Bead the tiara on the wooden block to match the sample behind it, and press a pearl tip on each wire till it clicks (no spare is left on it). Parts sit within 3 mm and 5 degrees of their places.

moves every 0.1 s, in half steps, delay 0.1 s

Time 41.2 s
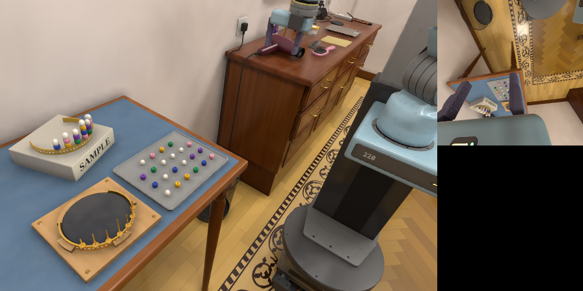C538 R561563443500600500581500441072e620462415

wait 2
R499500496 B500500498
R500500493500498500500 B500500495
R499500488500496500500 B500500492
R498500487500496500500 B500500490
R498500484500496500500 B500500489
R499500481500494500500 B500500487
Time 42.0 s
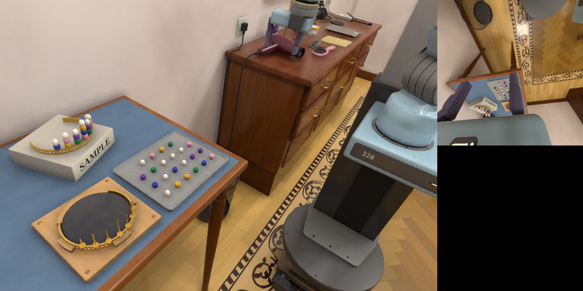C538 R561563443500600500581500441072e620462416

R498500480500492500500 B500500485
R495500476500492500500 B500500483
R496500474500492500500 B500500481
R497500472500492500500 B500500480
R498500470500492500500 B500500478
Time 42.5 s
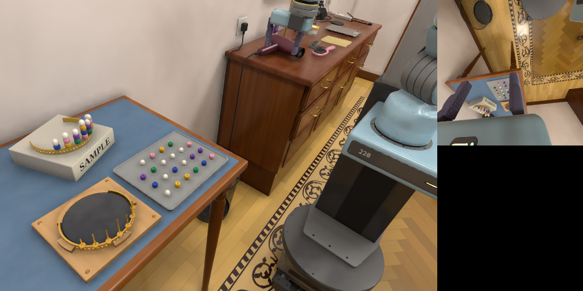C538 R561563443500600500581500442072e620462417

R497500468500492500500 B500500478
R498500470500492500500 B500500477
R498500470500490500500 B500500477
R497500468500490500500 B500500476
R495500466500490500500 B500500476
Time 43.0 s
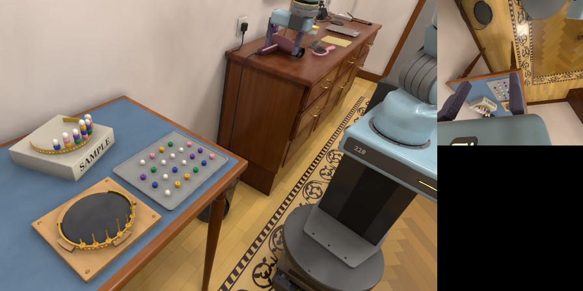C538 R561563443500600500581500441072e621462418

R497500468500490500500 B500500477
R497500468500490500500 B500500477
R497500468500492500500 B500500478
R496500471500492500500 B500500479
R497500472500492500500 B500500480
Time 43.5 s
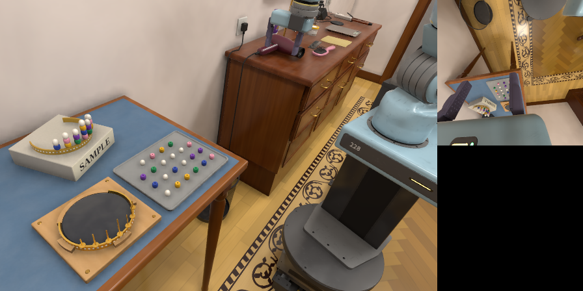C538 R561563442500600501581501441072e621461420

R497500475500492500500 B500500481
R498500477498492501500 B500500483
R498500480498494501500 B500500484
R499500481500496500500 B500500486
R498500484500496500500 B500500488
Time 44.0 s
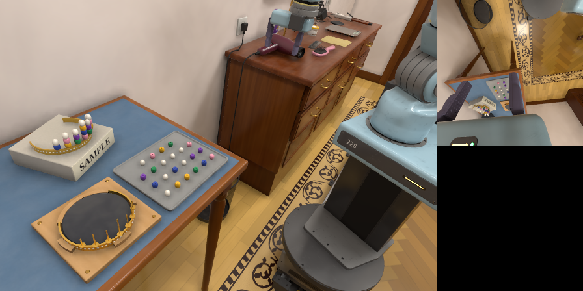C538 R561563443499600500581501441072e622461421

R499500488500496500500 B500500491
R499500491500496500500 B500500493
R500500493 B500500495
hold
hold
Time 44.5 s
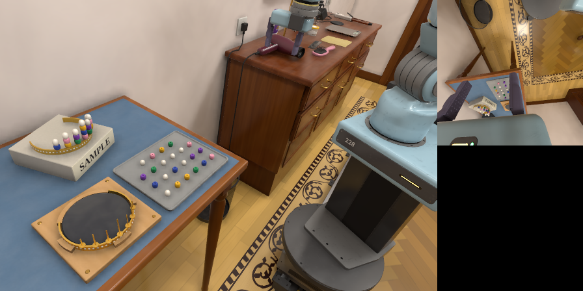C538 R561563443499600500581501442072e622461422

hold
R500498500
Re508506501
Re514516502
Re520524503
Re522528504
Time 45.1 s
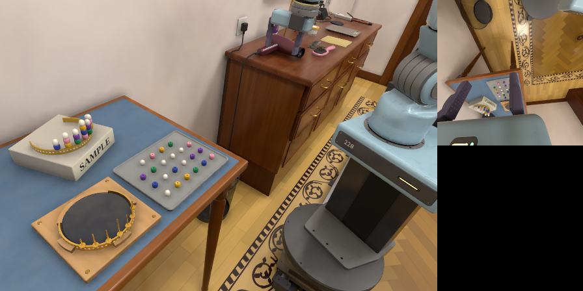C538 R561563443499600500581501442072e624464422

Re524530502
Re522532504
Re521532505
R500502500e518530504
Re512524503
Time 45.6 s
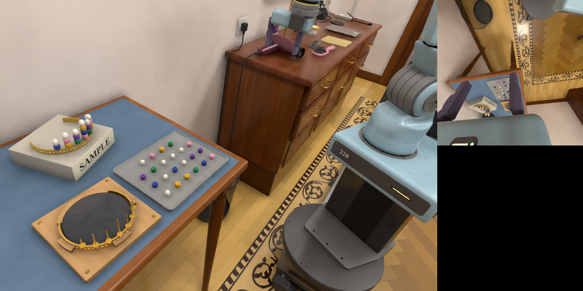C538 R561563443499600500581501442072e630472423

hold
hold
hold
hold
hold
R490506490502492496460
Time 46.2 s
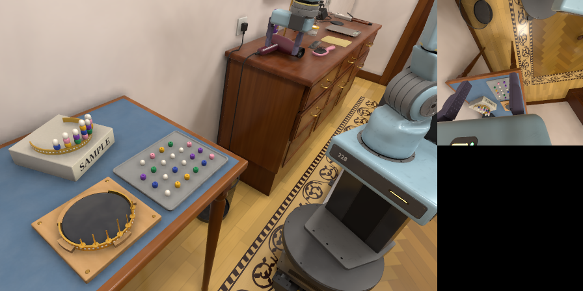C538 R561563443499600500581501441072e631474423

R479510478505482494460
R464518460514466492460
R454524447520454490463
R446528438523448491500
R440530437524446492500
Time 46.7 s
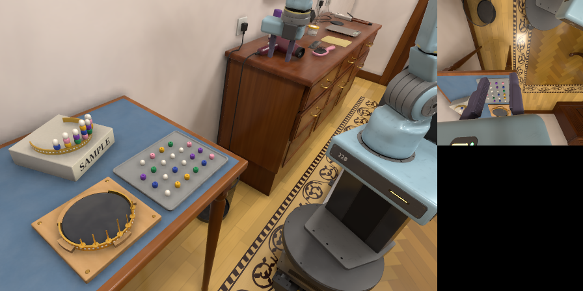C538 R552567433505599512594500467023e619476417

R442528436526448496500
R441530434526446499500
R441530434527446503500
R440530437525446504500
R440530437525446507500
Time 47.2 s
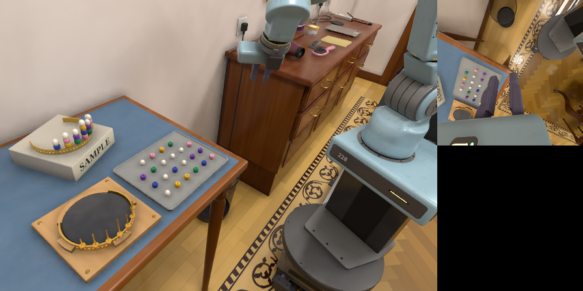C538 R536575416494593537599500516020e605482404

R441530439521446509500e476528446
R444532439518444512500
R446534442515442511500
R450538447513444511500
R452540451510444510500
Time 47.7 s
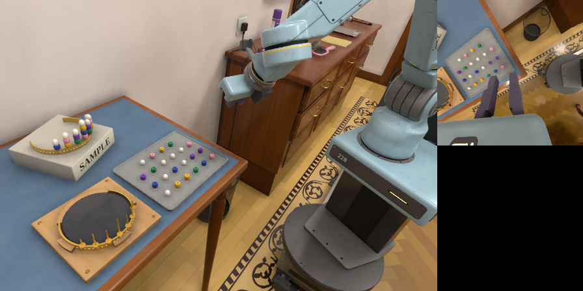C538 R521584399465583542577500564020e599490391

R455540454507442510500
R457540457504442509500
R467536467503452508500
R474530474501460504500
R478528479500464503500
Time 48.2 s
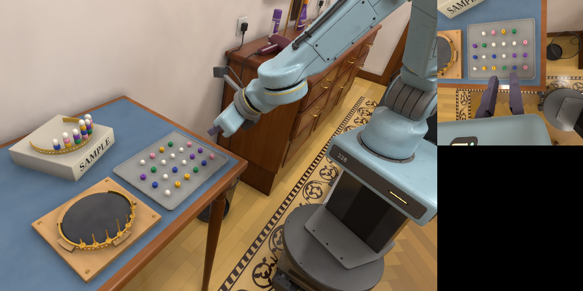C538 R510594387442578524537499593020e595496382

R484528484498470501500
R488522484498474501500e519554400
R488514487500476503500e517552414
R485512486500476503500e503540449
R486516488500478500500e490528473
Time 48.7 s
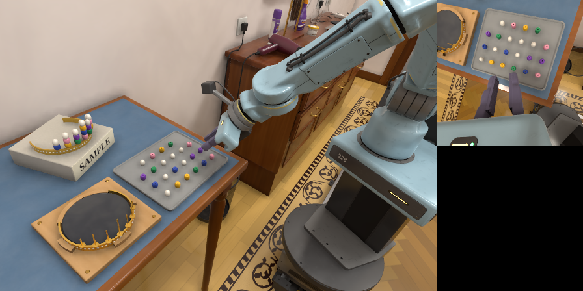C538 R505601383437577507511500599020e597507363

R484522484500474500500e483528483
R476534478500460503500e468540486
R473542473498448501500e455546493
R477540472500450500500e454540501
R482532478500462500500
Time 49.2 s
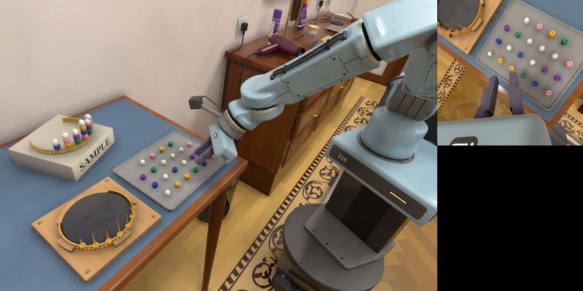C538 R500609377438577484476500597020e588517360

R488522484500474500500
R493512493500486500500
hold
hold
hold
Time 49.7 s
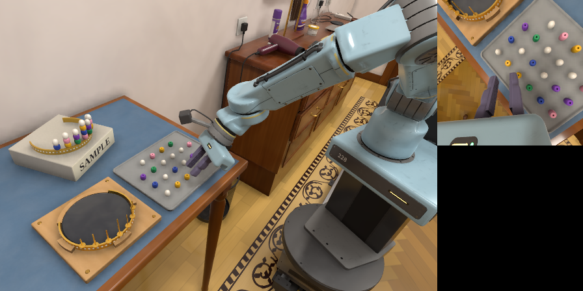C538 R498613375441577474460500592020e584520362

hold
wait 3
R490512497
R481524494
R475532493500498500500
R474534494
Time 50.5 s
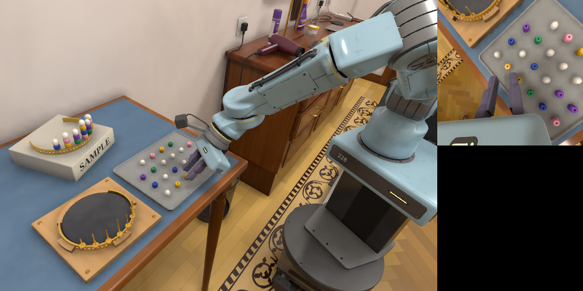C538 R494617373441577474459500591020e581525361

R475532493
R481526491
R488516494
R492510496
hold
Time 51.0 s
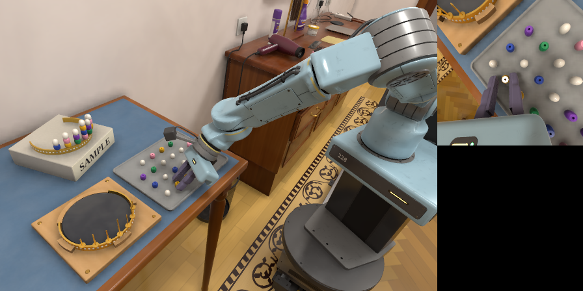C538 R490623372441577474459500591020e577531361

hold
R500500500500500500488
hold
hold
hold
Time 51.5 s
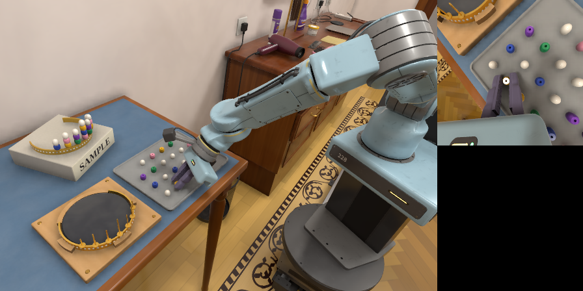C538 R489624372441577474459500591013e577531361

hold
R500500500500500500495
hold
hold
R500486500
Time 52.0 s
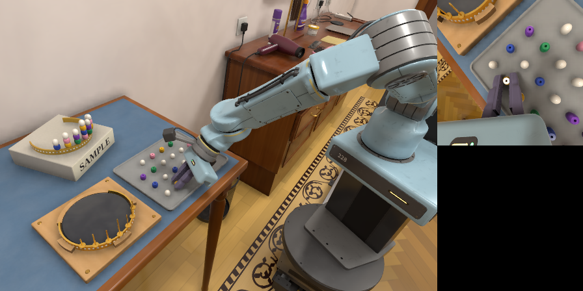C538 R489624372441577474459500591013e577531361

R496472495
R485458476
R469454453
R459456436
R451462429e501510492
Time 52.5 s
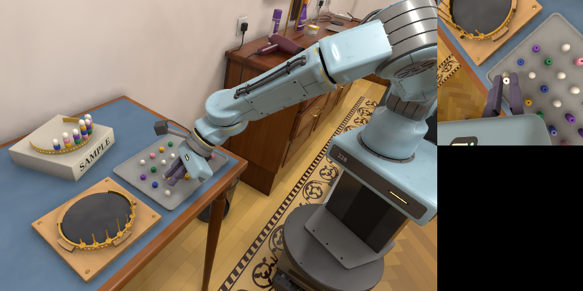C538 R484613363442577474459500591013e579527362

R450464427e498522487
R450464423e494530485
R451466425e490538483
R450466423e486548483
R449466426e480554490
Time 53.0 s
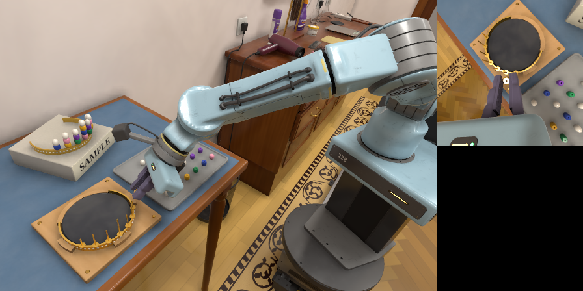C538 R470604343442577474459500591013e576536358

R450468427
R460484440
R471502457
R484512477
R494514492
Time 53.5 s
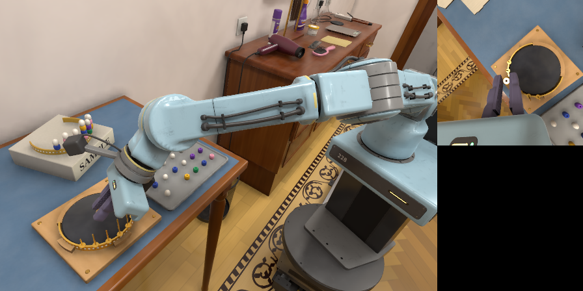C538 R461601329441577474459500591013e570550358

R500508500
hold
R500500500
hold
hold
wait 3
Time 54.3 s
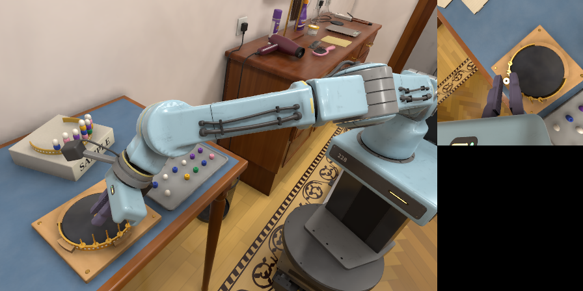C538 R460602329441577474459500591013e570550358

hold
R494510495
R487520489
R486526488
R488522487498500501500
R493518493
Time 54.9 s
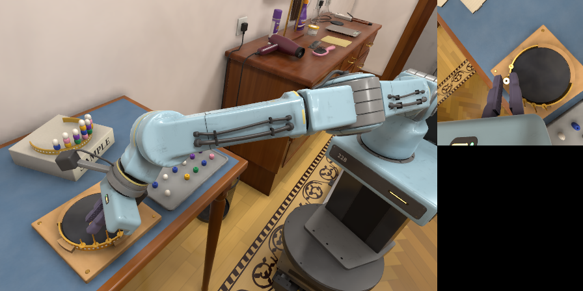C538 R458607326441576474460500591013e566557360

R496516498
R500514500
R500516500
R500526500
R500534500
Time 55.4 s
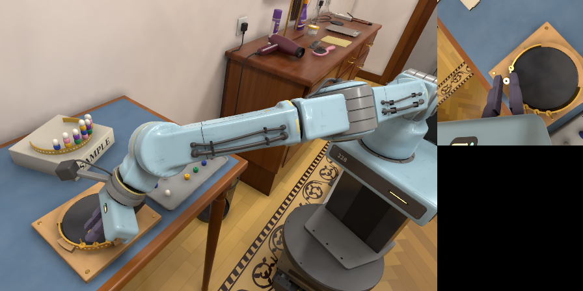C538 R457612326441576474459500591013e566560360

R500532500
R500522500
hold
hold
R500500500
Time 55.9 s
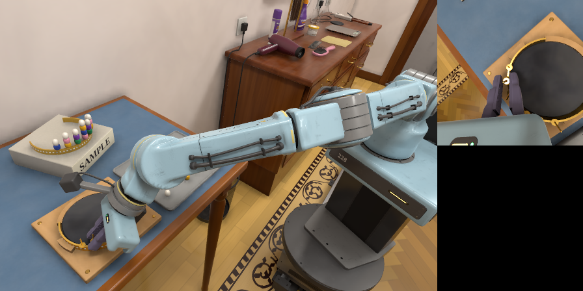C538 R457617326441576474459500591013e565563360

hold
R500500500500500500510
R500500500500500500507
hold
hold
R500498500
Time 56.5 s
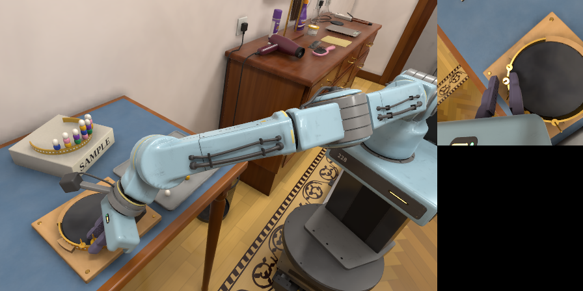C538 R457617326441576474460500591020e565563360

R500492500
R501480504
R505456514500498500500
R511440526500496500500
R522454548498494501500
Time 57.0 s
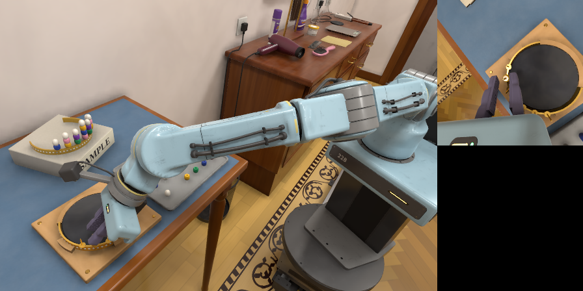C538 R458608329441576473458500591020e567555359

R531482567498490501500
R536498578500488503500
R541504584500488503500
R544508589500486503500
R545510593498486504500
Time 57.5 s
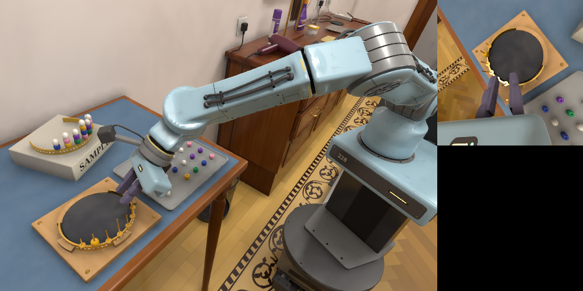C538 R469607350442574465449500586020e571533366

R546510595497484502500e498450546
R545510593498484501500e496464542
R540520582500486503500e489476540
R529536561500490503500
R516542536
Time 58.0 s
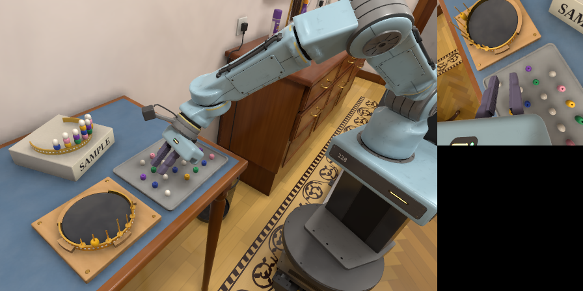C538 R480612372445572457439500579020e569524377

R507536517
R502520506
hold
hold
hold
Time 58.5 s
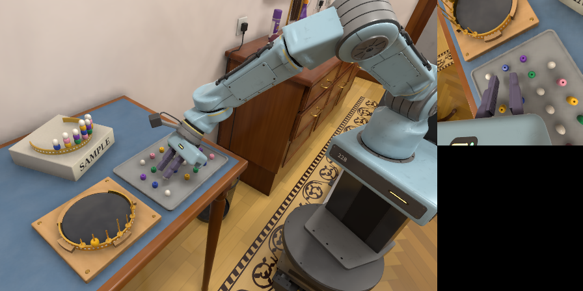C538 R481617374445572457438500579020e567527377

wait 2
R493510493500498500500
R485520486
R481526484
R483522483
R488516487
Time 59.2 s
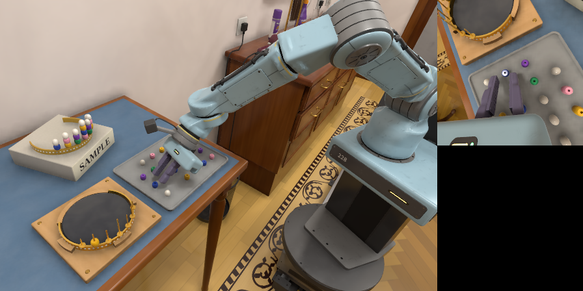C538 R478621371446572456438500578020e565532376

R494512492
hold
R497500500
R498500501500500500489
hold
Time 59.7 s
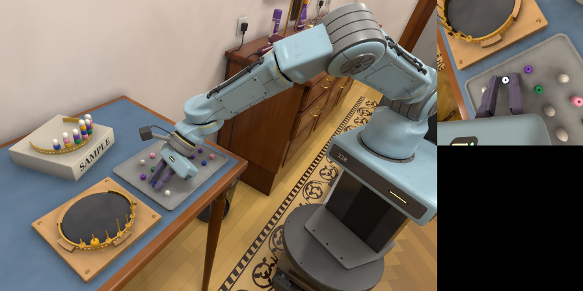C538 R476623370446572456438500578020e564533376

hold
hold
hold
R500500500500500500495
hold
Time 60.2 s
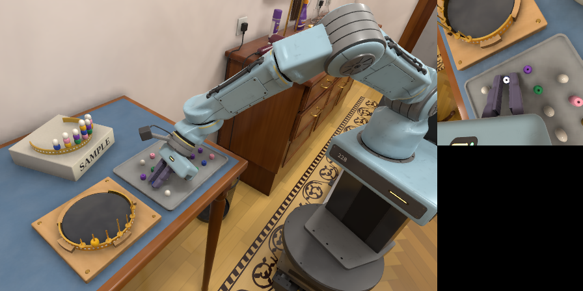C538 R476623370446572456438500578012e564533376

hold
R500484500
R498468494
R486454473
R473452448
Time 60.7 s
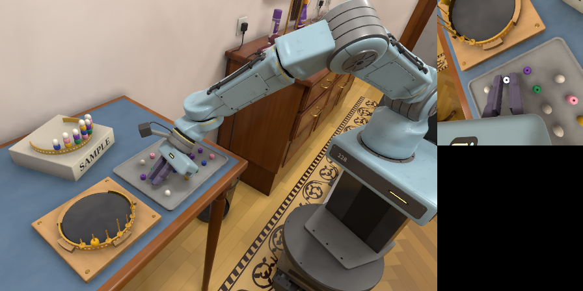C538 R476618369446572456438500578012e566531376

R462460426500500500504
R456474418
R454482412
R453482411
R454482412
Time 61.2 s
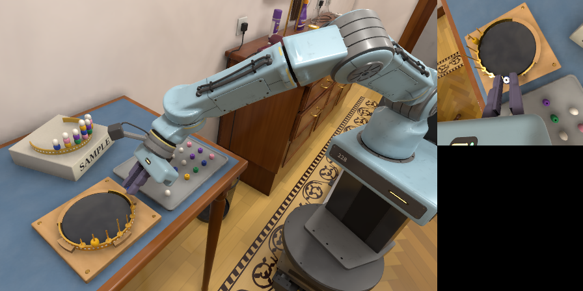C538 R464610348446572456438501578012e565539370

R454484415
R462488426
R468494442
R480504465
R491512484
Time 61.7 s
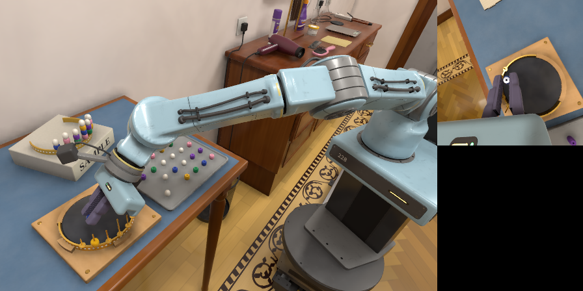C538 R454607329446572457438500578012e560557369

R498508497
hold
hold
hold
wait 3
R494506492
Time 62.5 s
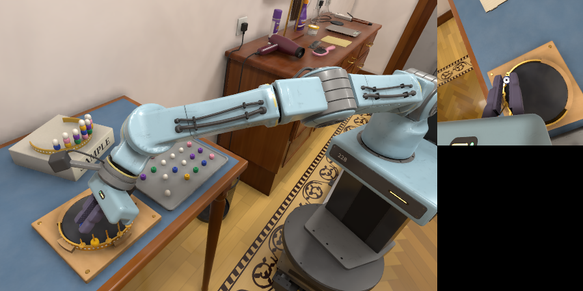C538 R453608328446572456438500578012e559558369

R491510484503500500500
R492516486
R496512491500500500500
R496512498
R497512500
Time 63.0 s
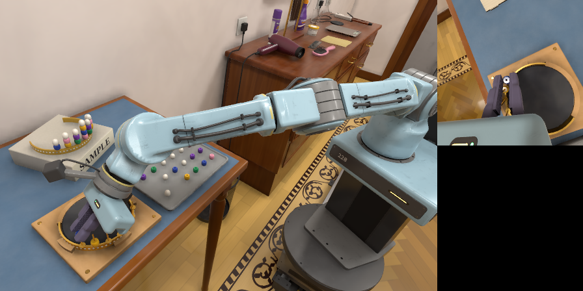C538 R452611325446572457438500578012e557566372

R500510500
R500510500
R502508499
R500504500
hold
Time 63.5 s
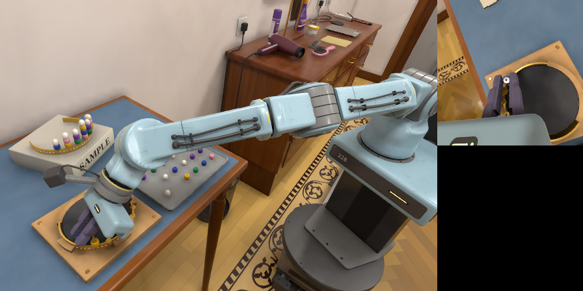C538 R452614325446572457438500578012e557567372

hold
R500500500500500500510
R500500500500500500508
hold
hold
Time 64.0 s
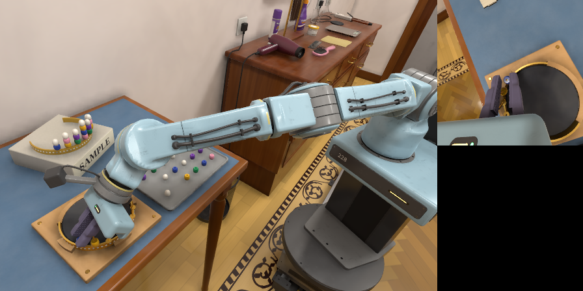C538 R452614325446572457438500578021e557567372

R500498500
R498492501
R499484506
R504472519
R513466535502498499500
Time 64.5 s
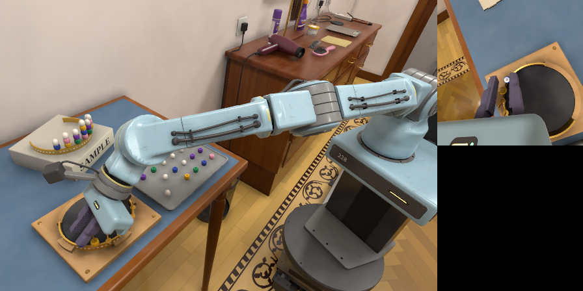C538 R452610327446572457438500578021e558563371

R522480555
R529502571502498496500
R534514579
R535514586502498496500
R537514592504498495500
